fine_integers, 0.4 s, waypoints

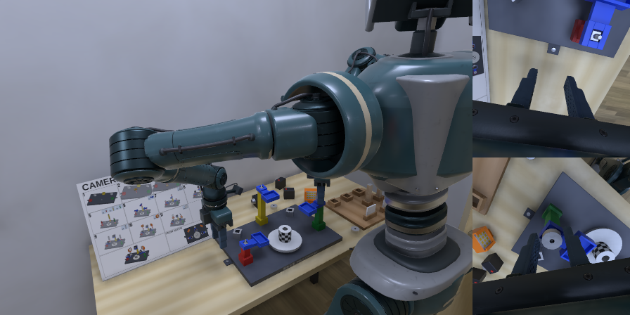R 297 -49 143, 1 -4 -100, -75 67 -3, 35. L 340 308 102, 0 0 -100, -100 1 0, 40. Base. Camera -294 572 662, 81 -43 -40, -49 -87 -6
29650,-4905,14256,12795,-28583,603,3525,33974,30836,10172,22048,-22372,33,3976,0,0,0

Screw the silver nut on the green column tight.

29629,-4874,14263,6332,-30752,615,2225,33963,30806,10169,22048,-22371,32,3976,-8,0,0
